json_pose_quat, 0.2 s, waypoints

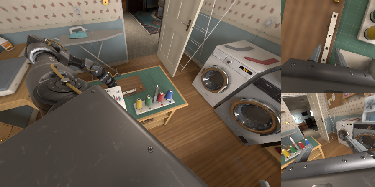R 371 -360 1104, 88 47 -7, 47 -88 0, 110. L 353 536 890, 34 -15 -93, -40 -92 0, 44. Base. Head 43 54. Camera 104 50 1547, 43 40 -81, 68 -73 0
{"right": {"position": [0.371, -0.360, 1.104], "rotation": [0.165, -0.710, -0.176, -0.662], "gripper": 0.110}, "left": {"position": [0.353, 0.536, 0.890], "rotation": [0.039, 0.961, -0.202, 0.183], "gripper": 0.044}, "base": [0.000, 0.000, 0.000], "head": [0.748, 0.945]}

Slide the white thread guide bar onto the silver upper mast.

{"left": {"position": [0.346, 0.541, 0.878], "rotation": [0.039, 0.961, -0.202, 0.184]}, "head": [0.746, 0.945]}
